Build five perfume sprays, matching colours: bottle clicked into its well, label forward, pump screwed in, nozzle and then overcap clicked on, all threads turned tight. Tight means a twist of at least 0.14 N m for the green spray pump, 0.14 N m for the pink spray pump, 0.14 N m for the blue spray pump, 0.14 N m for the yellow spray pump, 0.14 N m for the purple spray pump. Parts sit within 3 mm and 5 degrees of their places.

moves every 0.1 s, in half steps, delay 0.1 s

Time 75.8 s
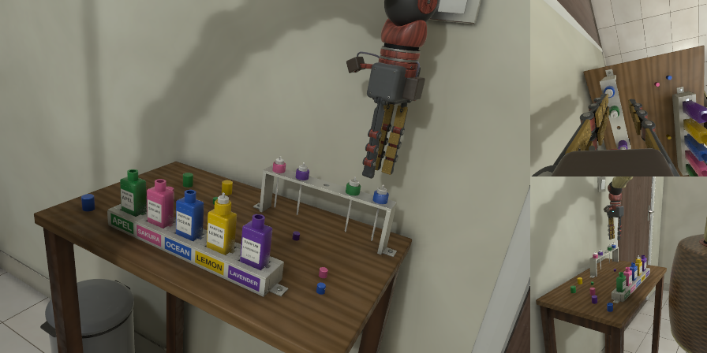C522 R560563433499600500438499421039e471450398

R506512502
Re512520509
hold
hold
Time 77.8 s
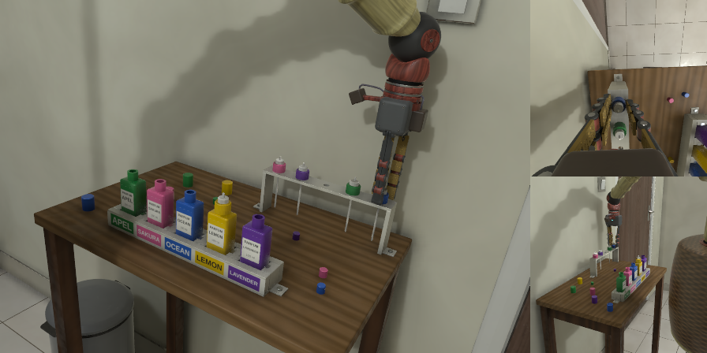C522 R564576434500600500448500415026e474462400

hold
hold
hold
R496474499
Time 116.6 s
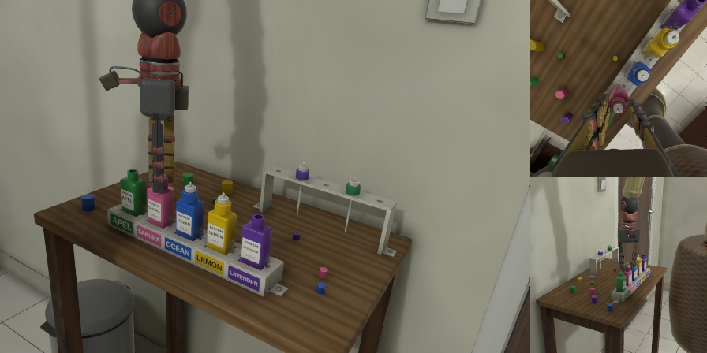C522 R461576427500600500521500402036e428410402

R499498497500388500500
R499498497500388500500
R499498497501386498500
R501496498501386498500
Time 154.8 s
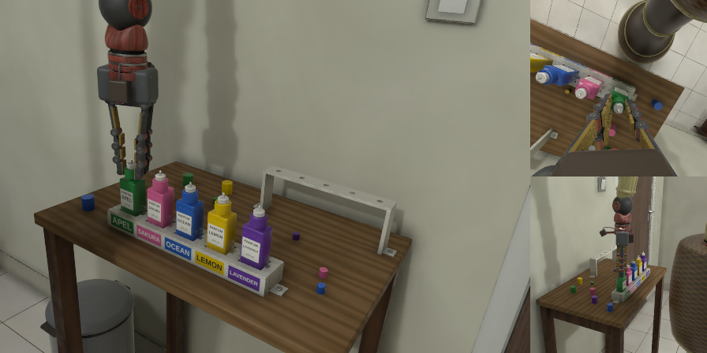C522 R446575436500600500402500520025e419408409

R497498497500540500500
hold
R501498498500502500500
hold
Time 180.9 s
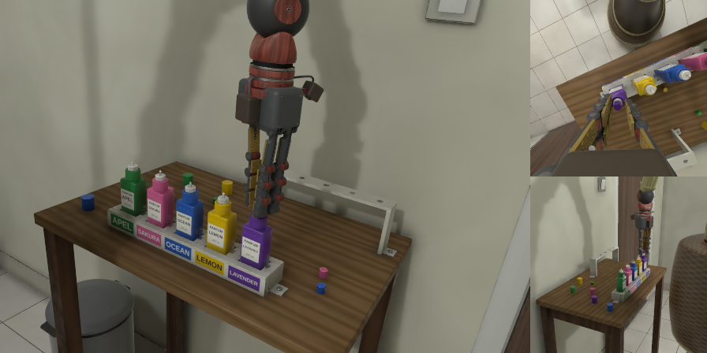C522 R505570400500600500439500580028e448415383

hold
R497486501
R499468502
R512454498500498500500
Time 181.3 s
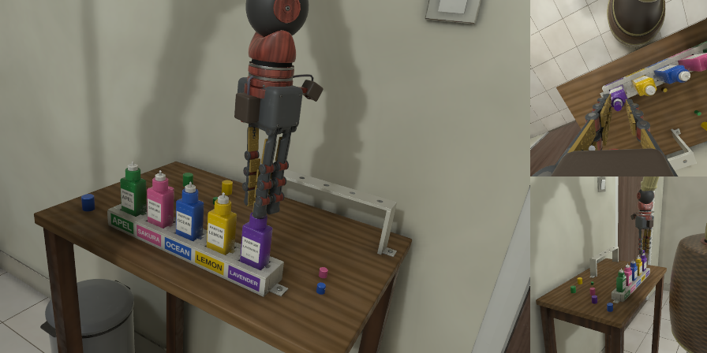C522 R505569400500600500439500580028e447414383

R535454492500496500500
R563482486500492500500
R587524481500490500500
R592566480500490500500
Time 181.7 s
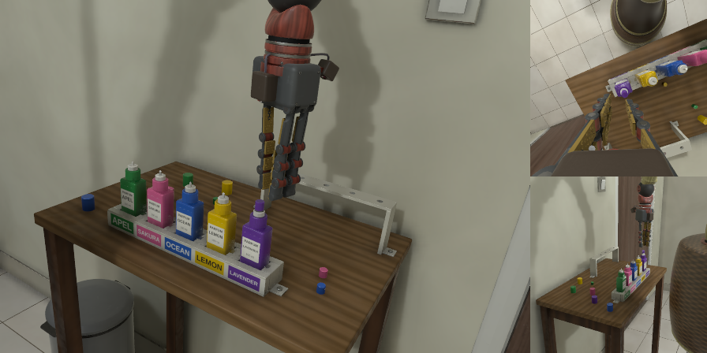C522 R512562398500600500437500578028e448412381

R585588482501492498500
R563602486501494498500
R540608490499494497500
R520596493
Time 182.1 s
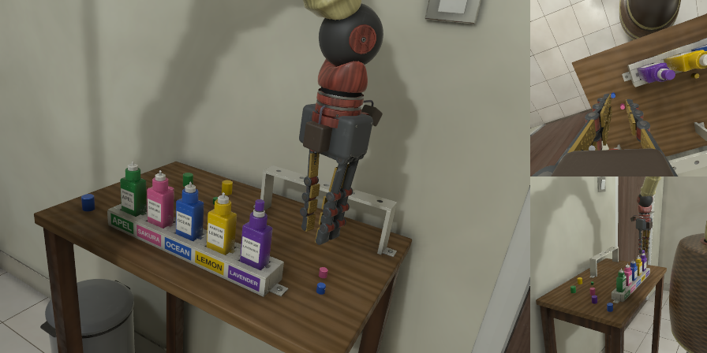C522 R530579395499600500433499574028e463431380

R506572496
R501540498
R496516500
hold
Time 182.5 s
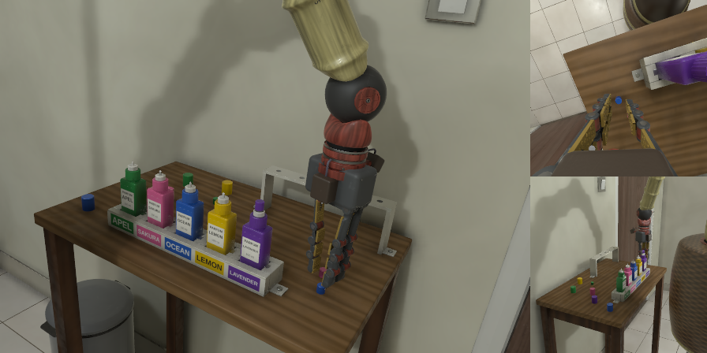C522 R534595394499600499431500573028e469445381

R497496501501500498500
R498496499
hold
R498502499
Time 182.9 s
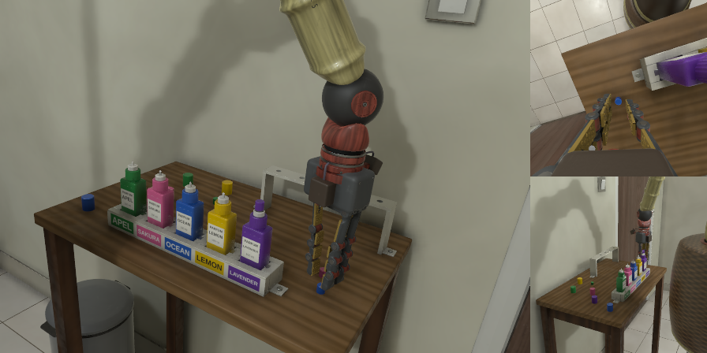C522 R534596394500600500431500573028e469445381

R497512501
R497522501
R497524501
R496520500500500500479
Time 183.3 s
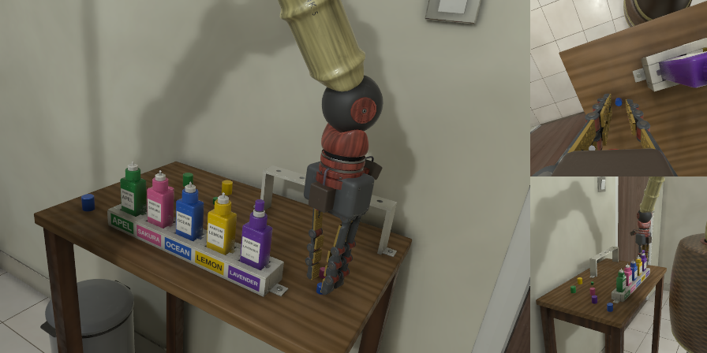C522 R534599394500600500431500573028e469447381

R498508499
hold
hold
hold
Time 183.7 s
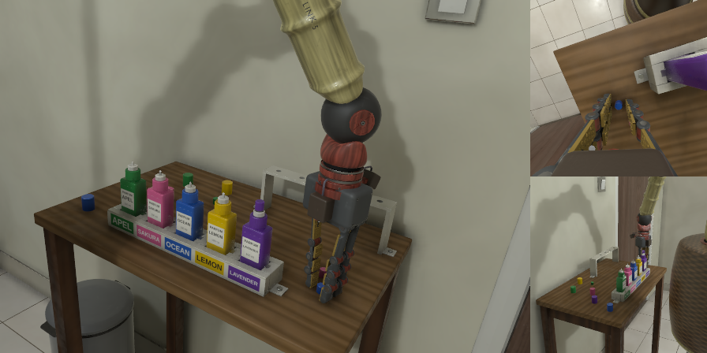C522 R534602394500600500431500573027e470450381

hold
hold
hold
hold
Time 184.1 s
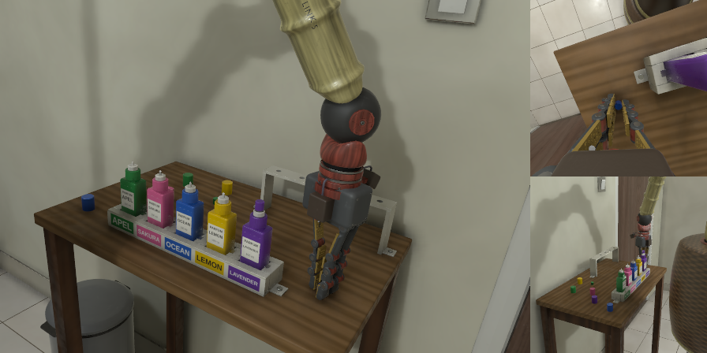C522 R534602394500600500431500573013e470450381

R497478501
R496454500
R490416503500498500500
R480390507500494500500
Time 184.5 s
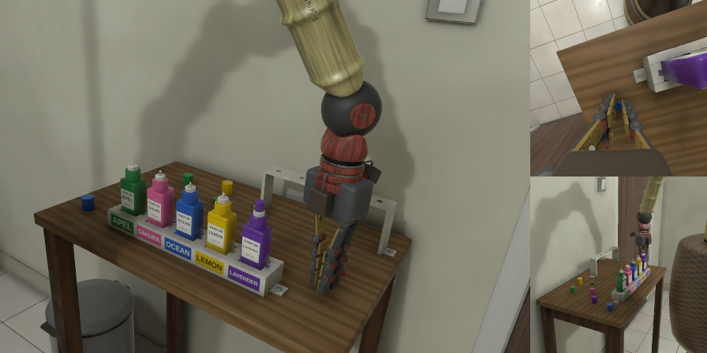C522 R534598394500600500431500573012e469446381

R466378515500488500500
R447384520499484502500
R426400529499478502500
R410418538499470502500
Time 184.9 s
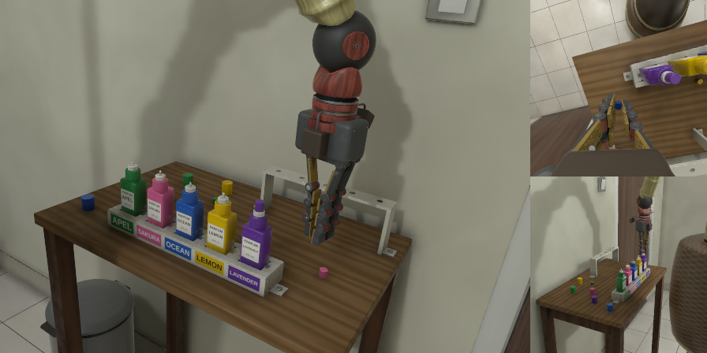C522 R527575396501600500426501568012e459427381

R394442544499466502500
R387460548501464503500
R378478547500462504500
R378488547499460502500
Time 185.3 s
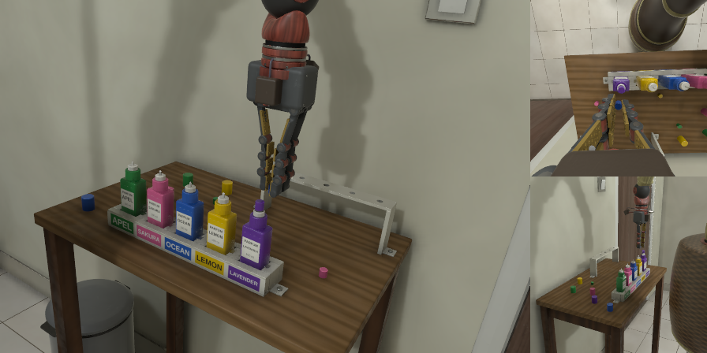C522 R507563405502600500413501549012e445411385

R381494545499460502500
R388494544501464503500
R411494534501472503500
R442496522501482503500
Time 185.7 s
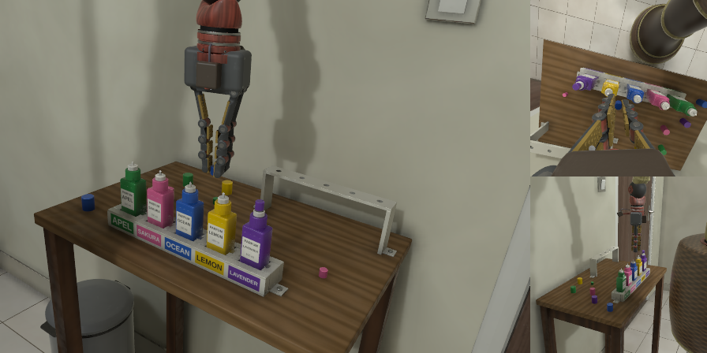C522 R483561415501600500403501524012e432404390

R470498510501490503500
hold
hold
hold
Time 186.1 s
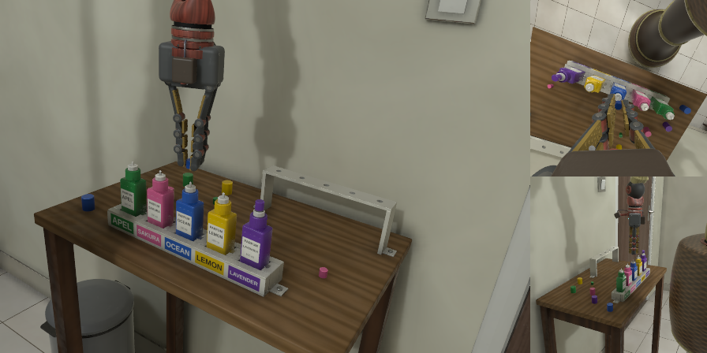C522 R475561418500600500401500515012e428402392

hold
hold
R496506499
R496518499
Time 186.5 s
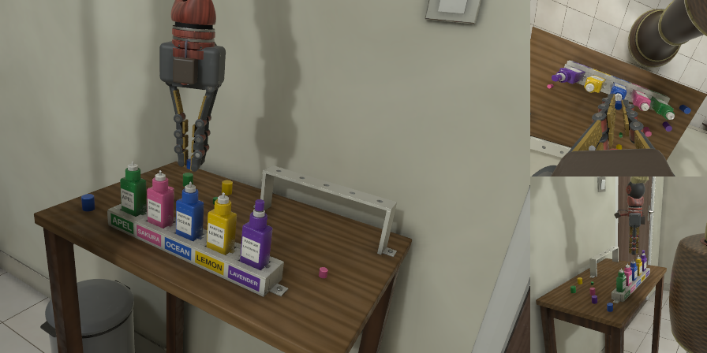C522 R475561418500600500401500515012e429402392

R498522499
R501518498
R499514497500504500500
R497512497500510500500
